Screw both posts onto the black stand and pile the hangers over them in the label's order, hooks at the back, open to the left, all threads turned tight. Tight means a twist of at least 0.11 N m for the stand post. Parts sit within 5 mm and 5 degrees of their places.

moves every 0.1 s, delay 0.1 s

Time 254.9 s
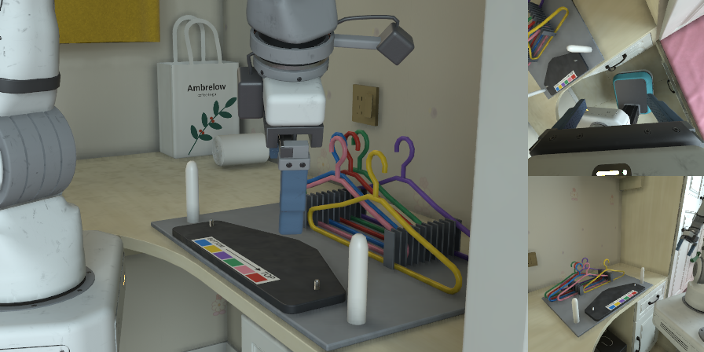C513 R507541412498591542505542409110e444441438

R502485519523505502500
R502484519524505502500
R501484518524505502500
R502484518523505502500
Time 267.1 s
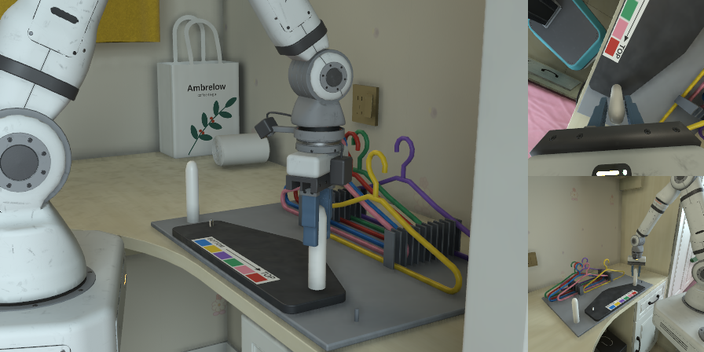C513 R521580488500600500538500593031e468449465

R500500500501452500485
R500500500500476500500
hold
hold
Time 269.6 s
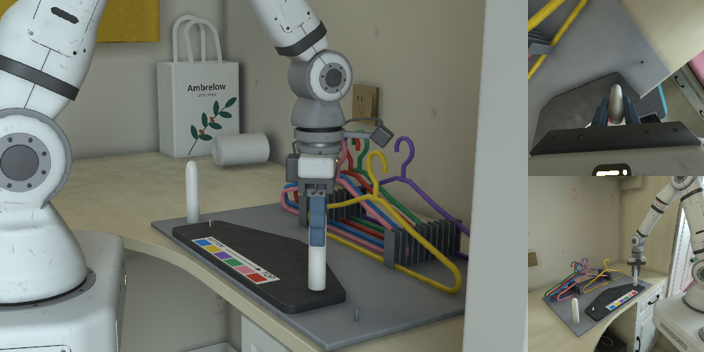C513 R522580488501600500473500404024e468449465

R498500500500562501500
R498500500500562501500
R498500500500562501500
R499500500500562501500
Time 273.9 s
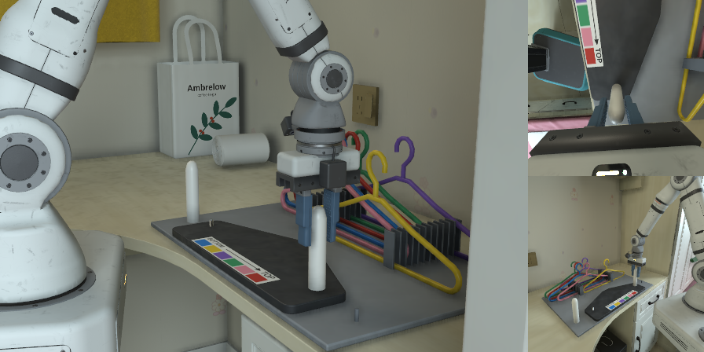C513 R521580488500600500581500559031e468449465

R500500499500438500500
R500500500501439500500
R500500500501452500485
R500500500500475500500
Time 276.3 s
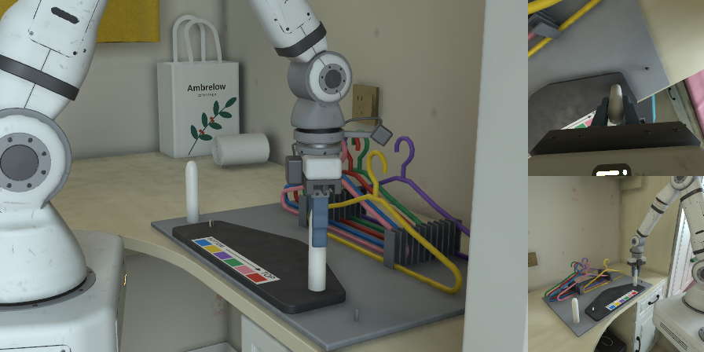C513 R522580488501600500495500400024e468449465

R499500499500562501500
R499500500500561501500
R499500500500561501500
R499500500500562501500
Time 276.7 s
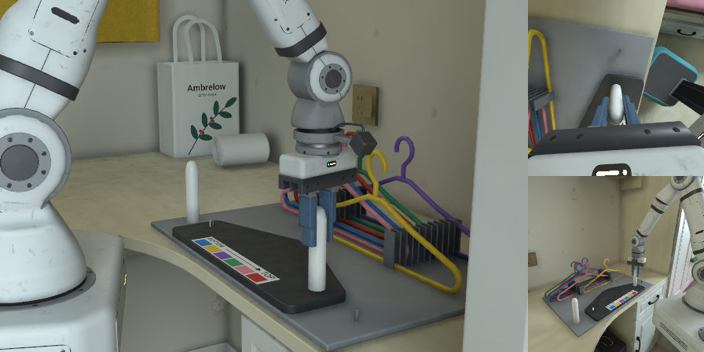C513 R521580488501600500419501441024e468449465

R499500500500562501500
R499500500500562501500
R499500500500561500500
R499500500500561500500
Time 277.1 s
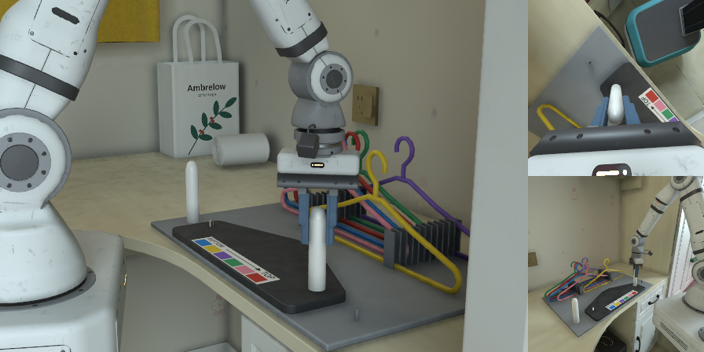C513 R521581488500600499404501527024e468449465

R499500500500548500500
R499499500500525500500
hold
hold
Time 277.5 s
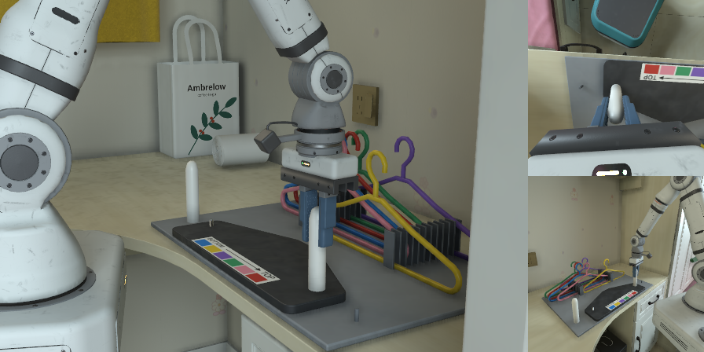C513 R521581488500600500440500580024e468449465

hold
R500499500500500500510
R500499500500500500507
hold
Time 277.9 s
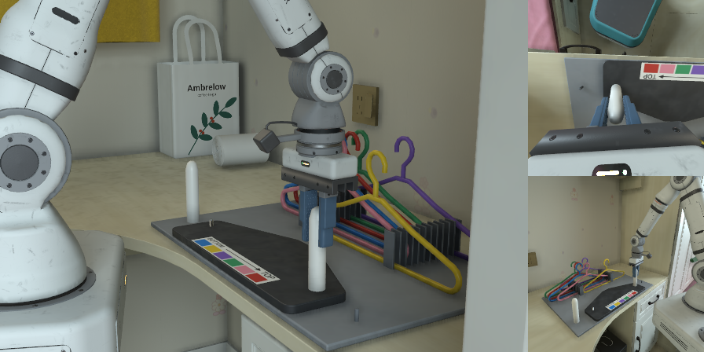C513 R521580488500600500441500581030e468449465

R500500500
R500500500500486500500
R500500500501462500500
R500500500501445500500
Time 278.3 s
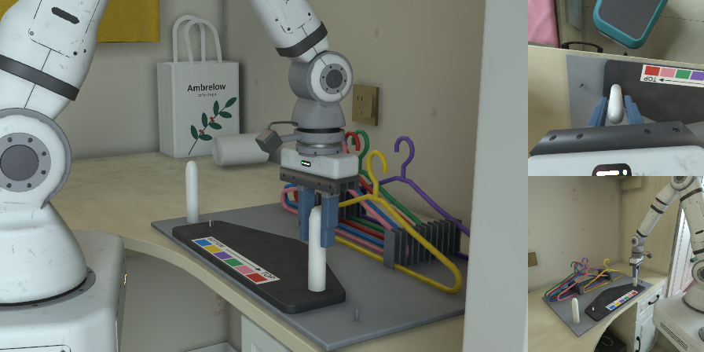C513 R521580488500600500430500571031e468449465

R500500499500440500500
R500500500500439500500
R500500500500438501500
R500500500500438501500
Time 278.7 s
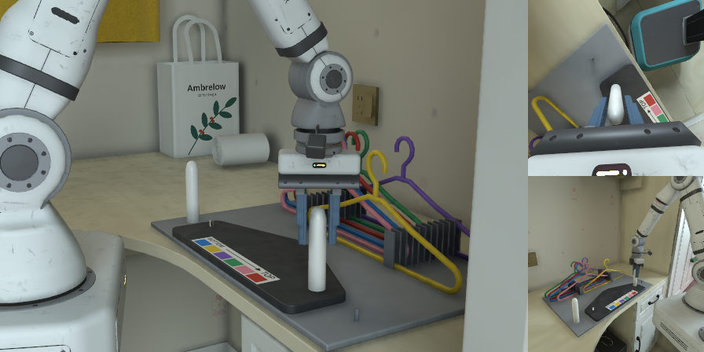C513 R521581488500600500400500492031e468449465

R500500500501438500500
R499499500501439500500
R500499500500439500500
R500500500500438500500
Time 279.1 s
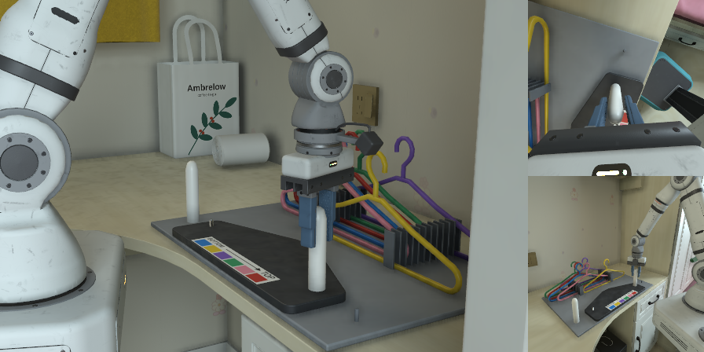C513 R521580488500600500444500417031e468449465

R500500500501438500500
R500500500501439500500
R500500500500439500500
R500500500500438500500
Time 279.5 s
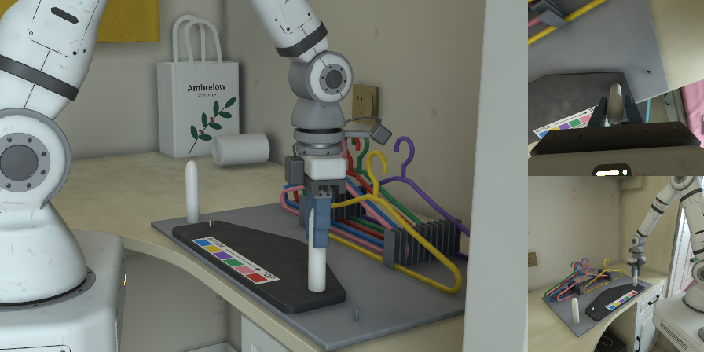C513 R521580488500600500529500404031e468449465

R500500500500438500500
R500499500500439500500
R500500500500439500500
R500500500500438500500
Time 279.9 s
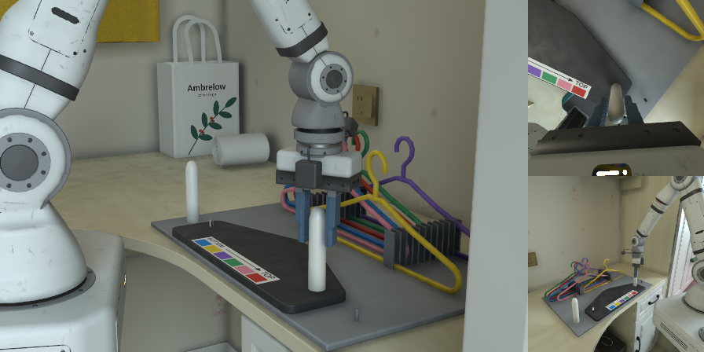C513 R521580488500600500593500463031e468449465

R500500499500438500500
R500500500500439500500
R499500500501439500500
R499500500501438501500
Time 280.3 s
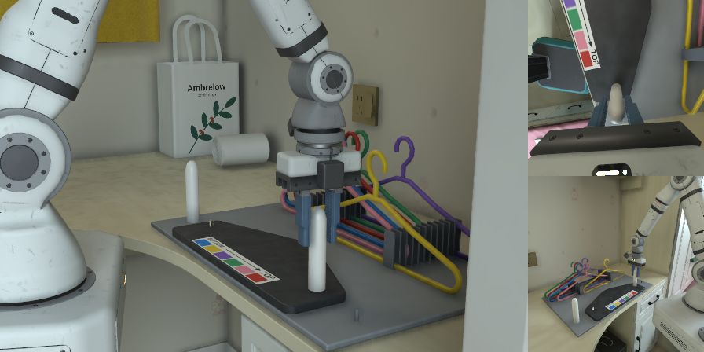C513 R521581488500600500587500549031e468449465

R500499500500438500500
R501499500500439500500
R500500500501439500500
R500500500501452500485
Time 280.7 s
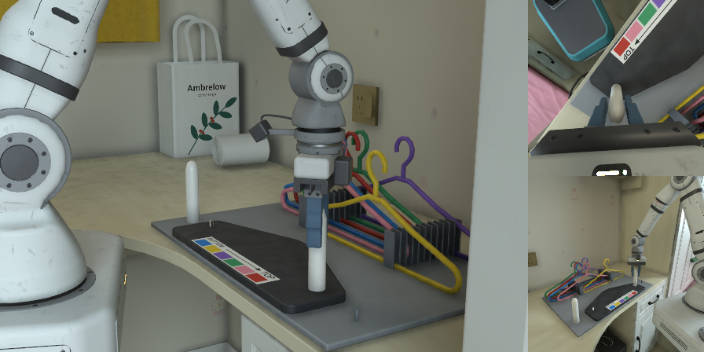C513 R521580488500600500516500599031e468449465

R500500500500475500500
hold
hold
R500501499500514500500
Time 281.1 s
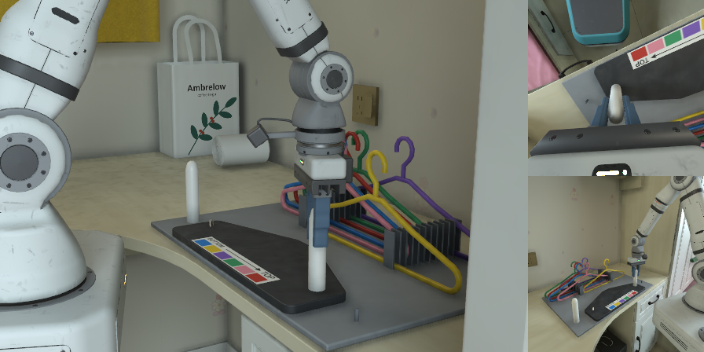C513 R521580488500600500483500599024e468449465

R500504499500537500500
R500506499499555500490
R500506499499561500500
R500506499499562500500
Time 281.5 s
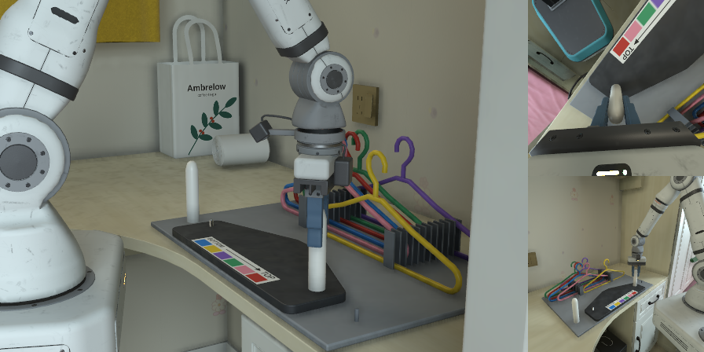C513 R521580488500600500538500593024e469449465

R499506499499563500500
R499506499499563500500
R499506499499562501500
R499506499499562501500
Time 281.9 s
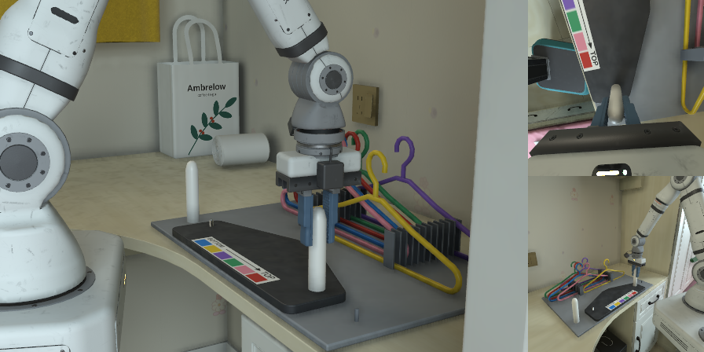C513 R521581488501600501596499528024e468449465

R499505499499562501500
R499505499499563501500
R499505499499563501500
R499505499499562501500
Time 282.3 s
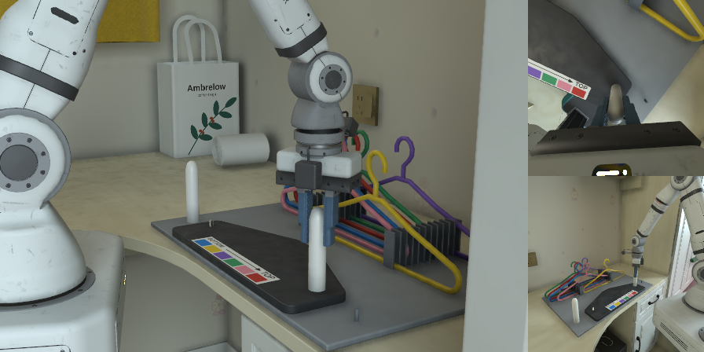C513 R521581488501600501582500443024e468449465

R499505499499562501500
R499505499499562501500
R499505499499563501500
R499505499500563501500
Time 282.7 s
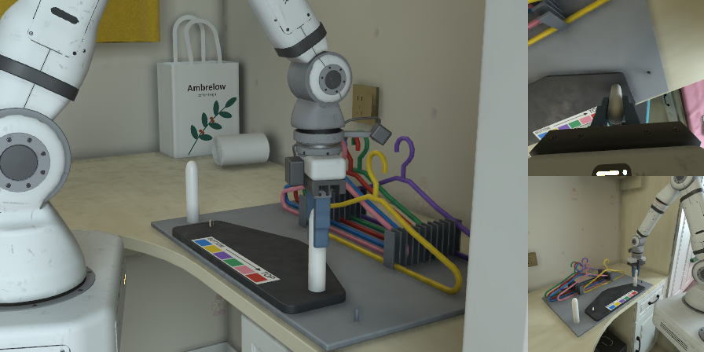C513 R522581488501600500507500400024e468449465

R499505499500562501500
R499505499500562501500
R499505499500562501500
R499505500500563501500
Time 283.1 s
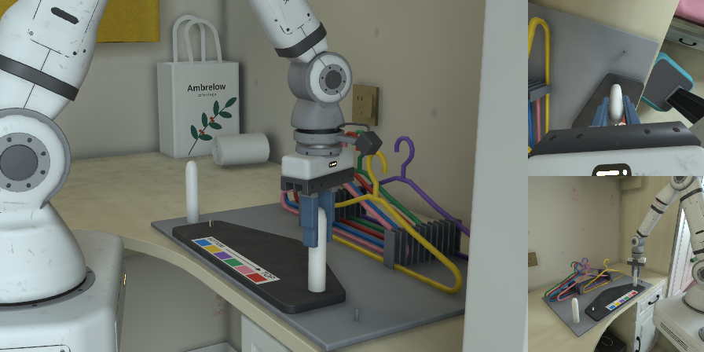C513 R521581488501600500427501432024e468449465

R499505500500563501500
R499505500500563501500
R499505500500563501500
R499504499500564500500
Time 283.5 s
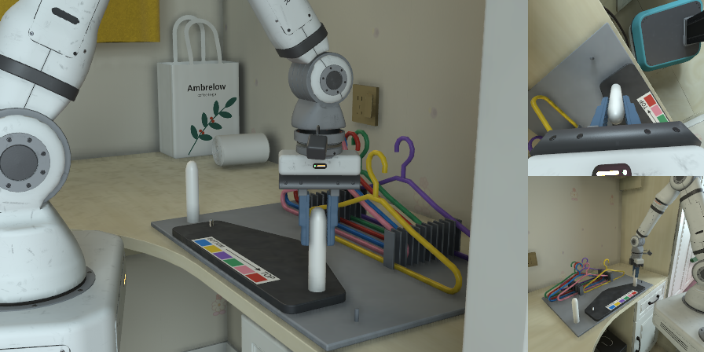C513 R521581488501600500401501513025e469449465

R499504499500564501500
R499504499500552501500
R499503499499528501500
hold
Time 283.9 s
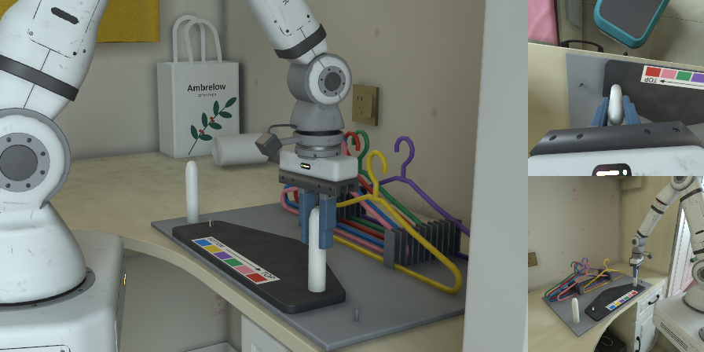C513 R521581488501600500437500578024e468449465

hold
hold
R501503500500503500526
hold
hold
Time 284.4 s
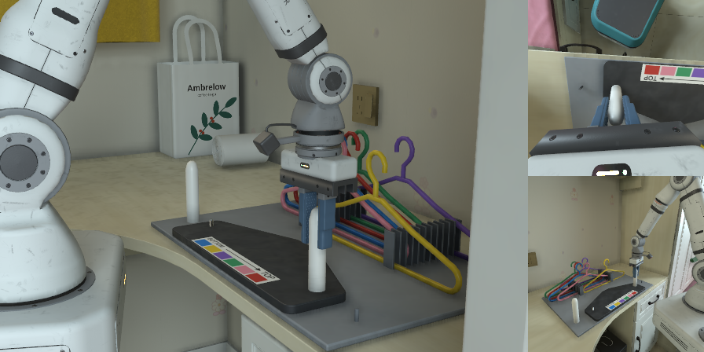C513 R521581488500600500439500579025e469449465

hold
hold
hold
R500491501500493500500
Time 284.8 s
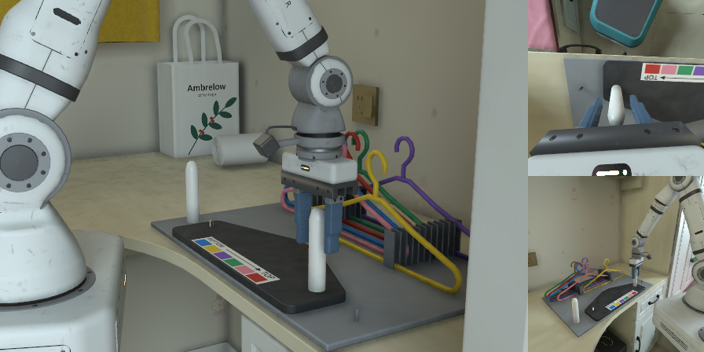C513 R521582488500600500441500580050e469449466

R500476501500480500500
R499458501501467500500
R497443503501457501500
R490446517500452500500
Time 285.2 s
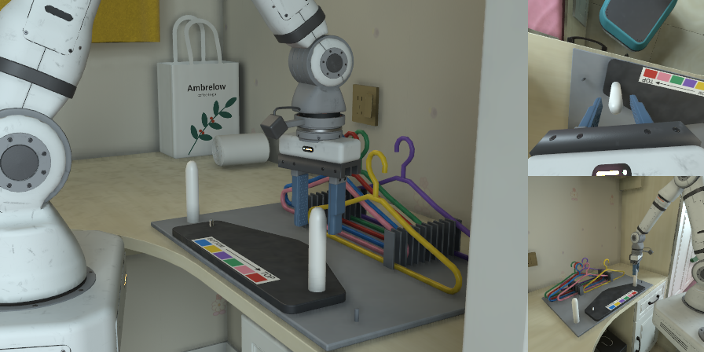C513 R521573488500600500422500562050e462446463

R479466539500451500500
R471487556500450501500
R467498562500450501500
R466502563500450500500
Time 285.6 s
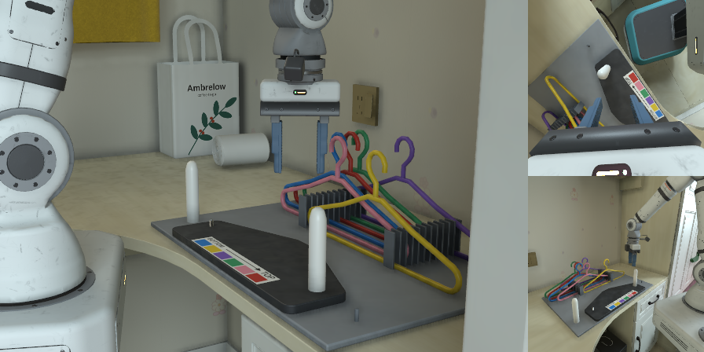C513 R513557502500600500400500496050e450443462

R465503563501450500500
R466504563501450501500
R466504563501451501500
R466504563500451501500
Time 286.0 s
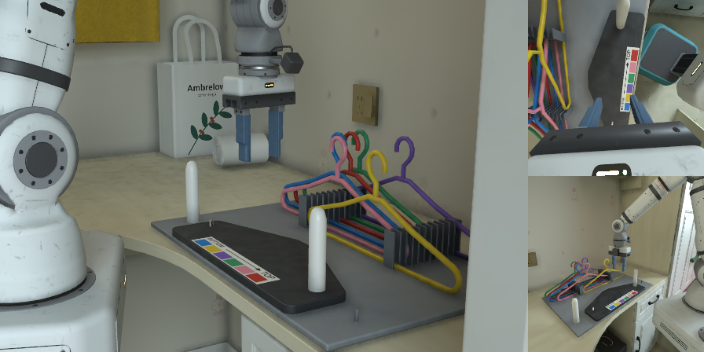C513 R499557528501600500428500430050e449444471

R466504563500450501500
R466504564501450501500
R466504564501450501500
R466503564501450501500
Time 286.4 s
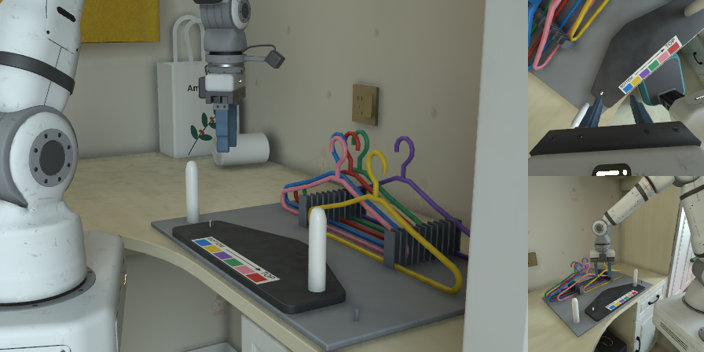C513 R484558554500600499492499400050e449449485

R466504563501450501500
R470507556501454501500
R477511543501461501500
R486510526501473500500
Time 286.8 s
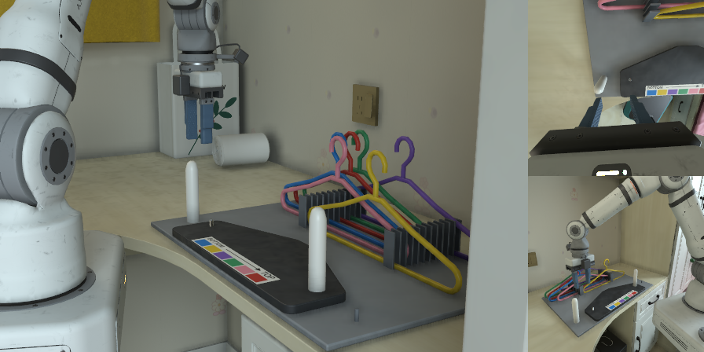C513 R470560579500600499559500419050e446457502

R494506511501487500500
hold
hold
hold
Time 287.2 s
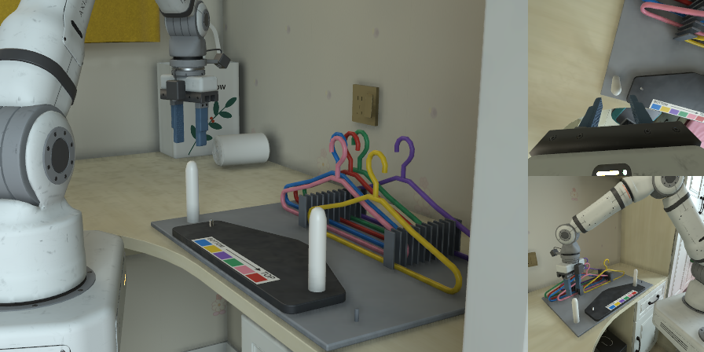C513 R467562586500600500577500437050e445460507

R501514501
R501528501
R501537501
R501537500
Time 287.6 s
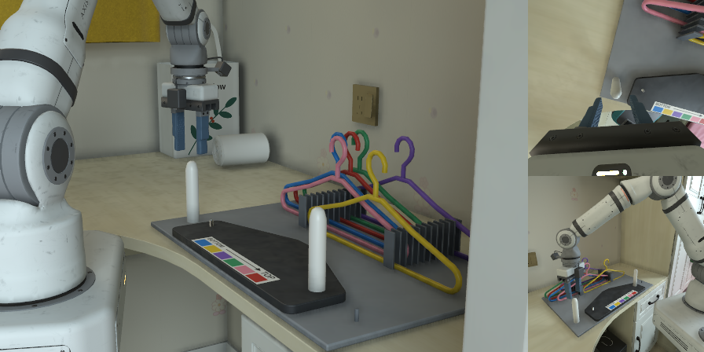C513 R467568586500600500577500436050e446462509

R501534499
R500529499
R500516500
R500505500
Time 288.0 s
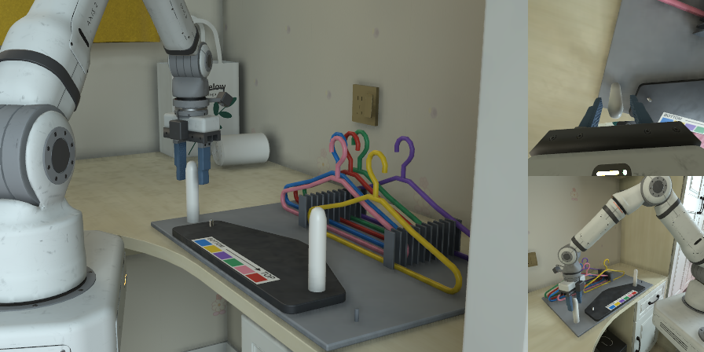C513 R467583586500600500577500436050e448467515

hold
R500500499500500500460
R499500500500500500460
R499500500500500500460
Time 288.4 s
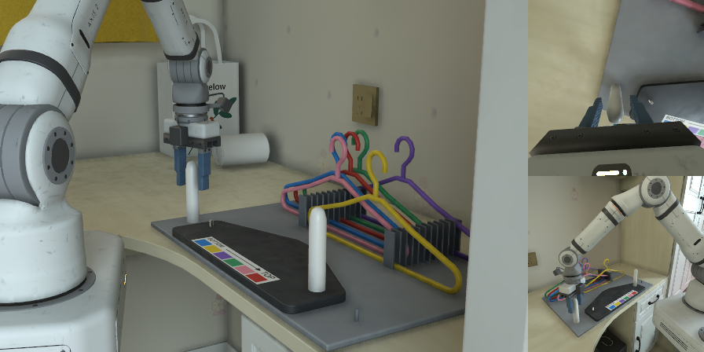C513 R467584586500600500577500436047e448468516

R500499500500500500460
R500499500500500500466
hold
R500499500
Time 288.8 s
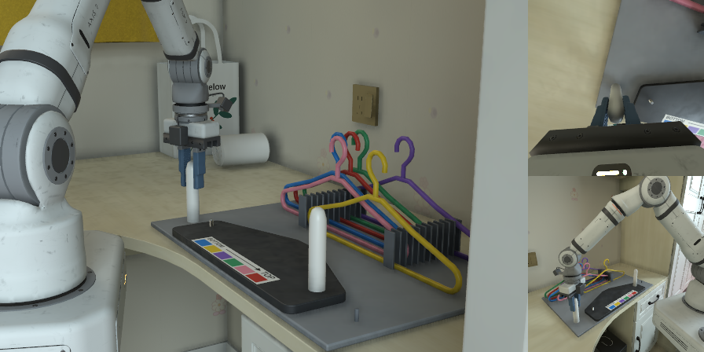C513 R467584586500600500577500436024e448468516

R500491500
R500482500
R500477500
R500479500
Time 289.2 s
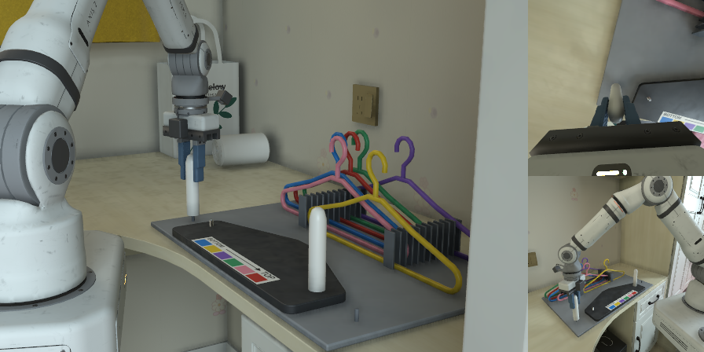C513 R467579586500600500577500436025e447466514

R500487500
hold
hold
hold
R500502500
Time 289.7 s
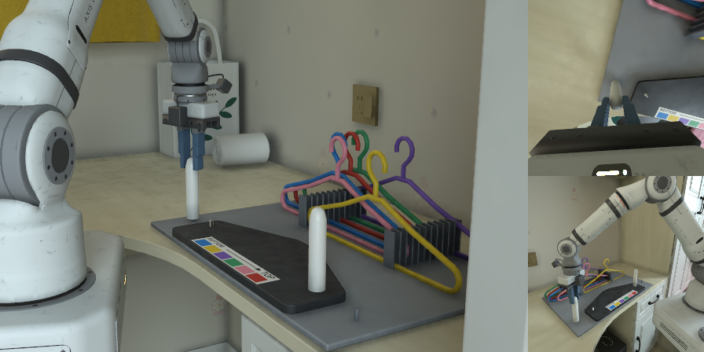C513 R467575586500600500577500436023e447464512

R500504500500500500510
R500504500
hold
hold
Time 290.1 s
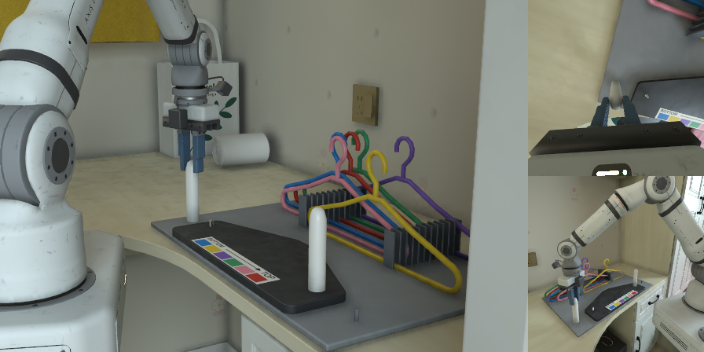C513 R467576586500600500577500436029e447465512

R500501500
R500508500
R500515500
R500518500
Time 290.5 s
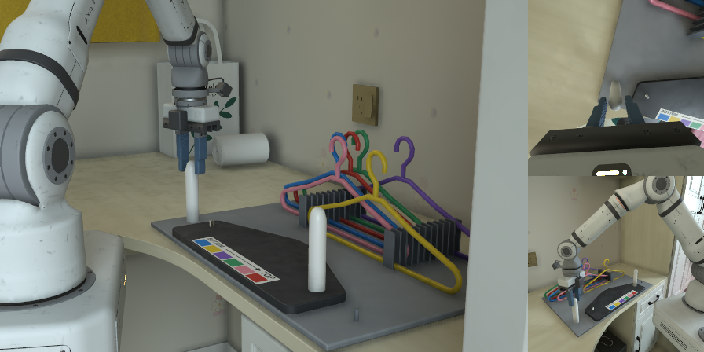C513 R467577586500600500577500436033e447465513

R500517500
R500510500
hold
hold
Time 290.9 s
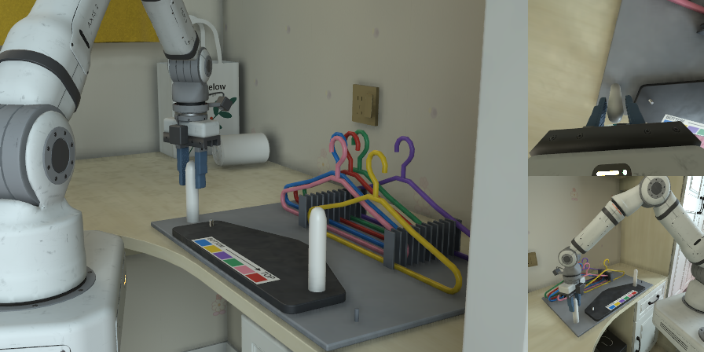C513 R467584587500600500577500436033e448468516

R500500499500500500466
hold
R500500500
hold
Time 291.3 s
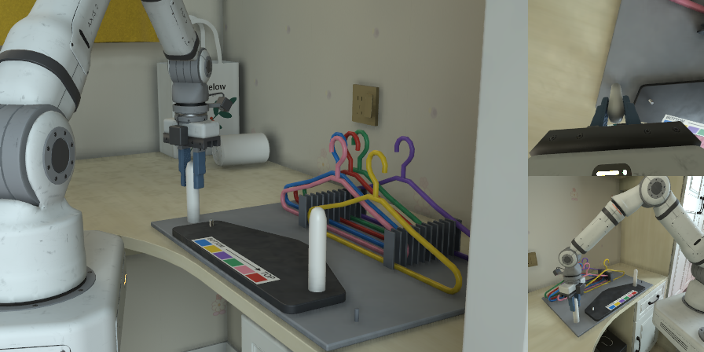C513 R467584586500600500577500436024e448468516

R500498500
R500491500
R500483500
R499478500
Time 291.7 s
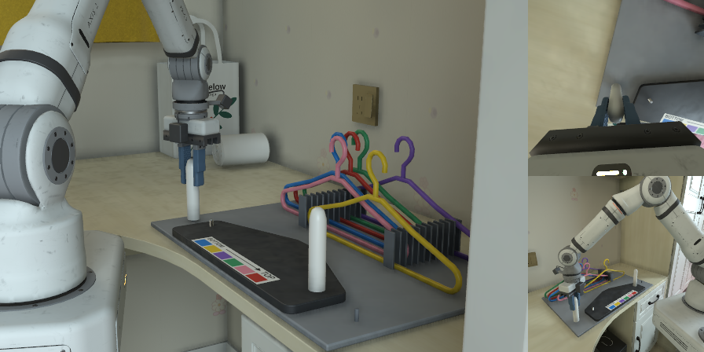C513 R467582586500600500577500436024e448467515

R500478500
R500486500
hold
hold
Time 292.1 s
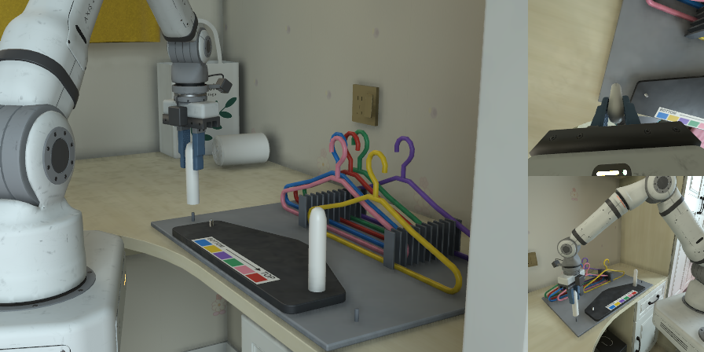C513 R467574586500600500577500436024e447464512

hold
R507500485
R515500470
R518499463
R516500467
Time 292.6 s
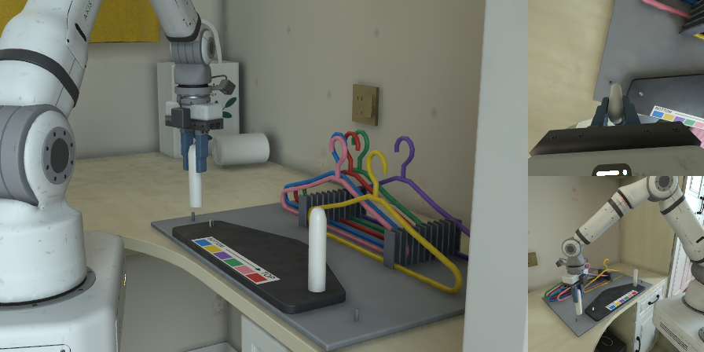C513 R470575581500600500577500436024e448462508

R510500481
R504500493
hold
R499500500
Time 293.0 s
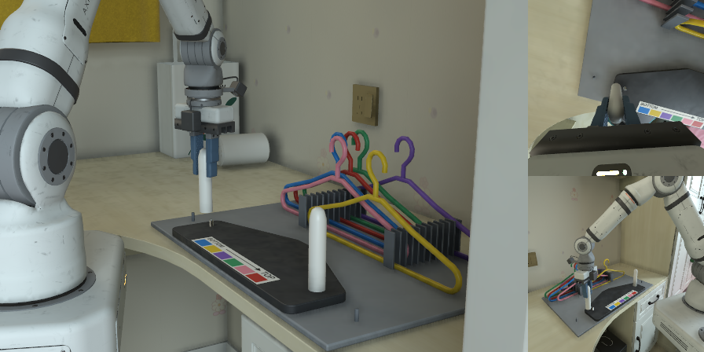C513 R475575572500600500577500436024e450458503

R500499499
R502499494
R505500489
R506500486
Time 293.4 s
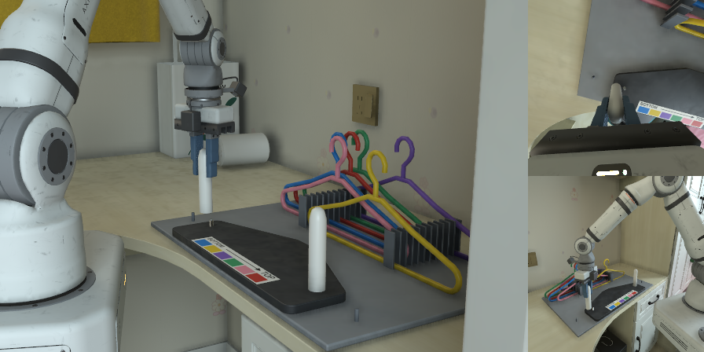C513 R475575571500600500577500436024e450458503

R506500487
R504502491
R502503497
R500504500
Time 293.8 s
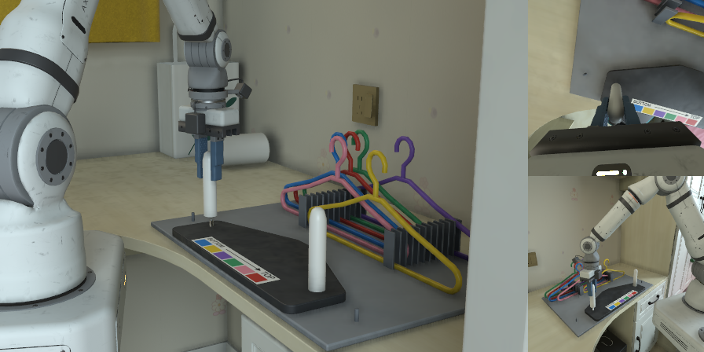C513 R477575566500600500577500436024e451457500

R500503500
R500504500
R500505500
hold
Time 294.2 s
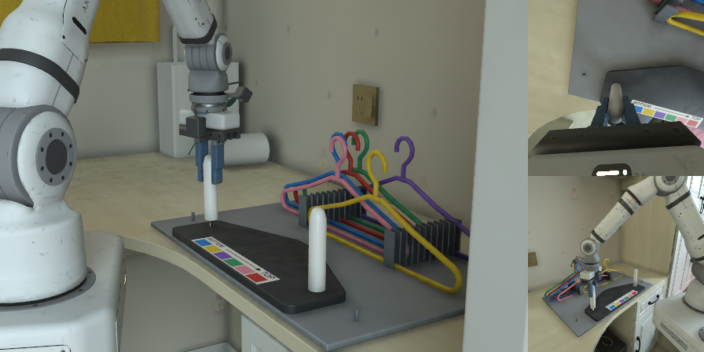C513 R478577566500600500577500436024e451457501

hold
hold
R500504500
R500507500500504500500
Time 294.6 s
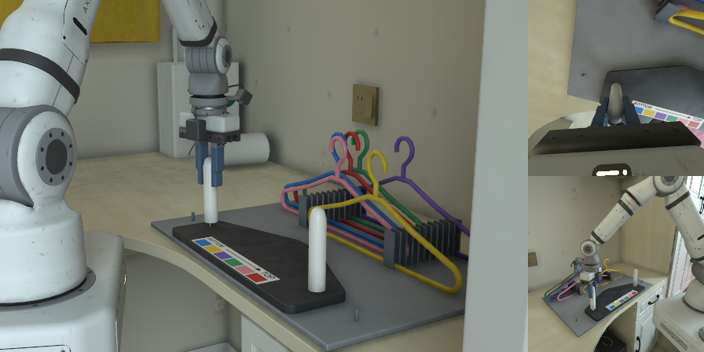C513 R477578566500600500577500436024e451458501

R500506500500524500500
R499502500499546500500
R499502500499558500500
R499502500499560500500
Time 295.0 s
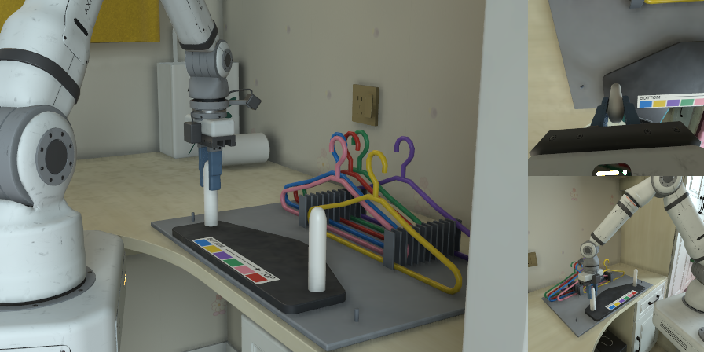C513 R478579566500600500543500410024e452458502

R500502500499560500500
R500502500499560500500
R500502500499561500500
R500502500499561500500
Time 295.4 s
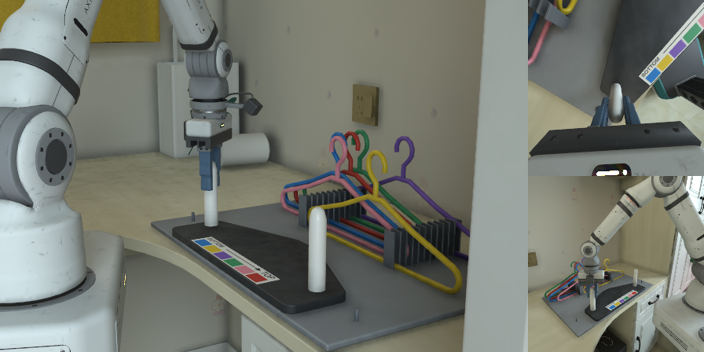C513 R478579566500600501459501409024e452458502

R500502500499560500500
R500502500499560500500
R500502500499560500500
R500502500499557500500
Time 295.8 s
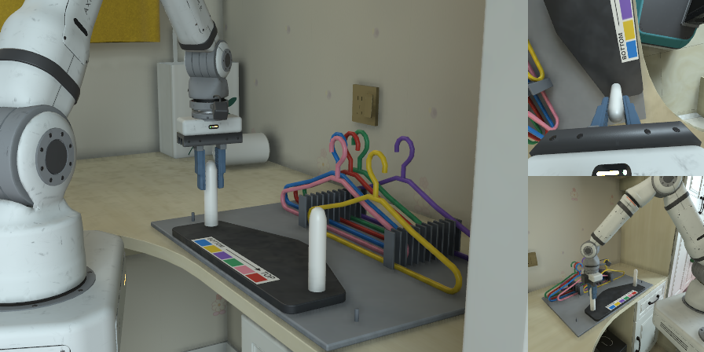C513 R478579566500600501404501473024e451458502

R500502499499537501500
hold
hold
hold
